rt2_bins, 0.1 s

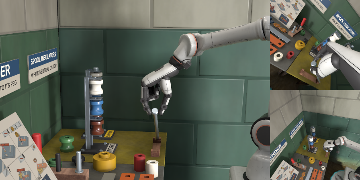R 480 -115 197, 0 -7 -100, 100 5 0, 9, tips 21 46 176, 22 89 178, 10 64 89, -14 60 80, -31 59 72. Base. Camera 311 1323 570, 17 -97 -20, -99 -17 0

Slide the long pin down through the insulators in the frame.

0 128 116 138 139 123 121 255 128 128 128 128 128 128 128 128 128 128 128 128 128 128 128 128 128 128
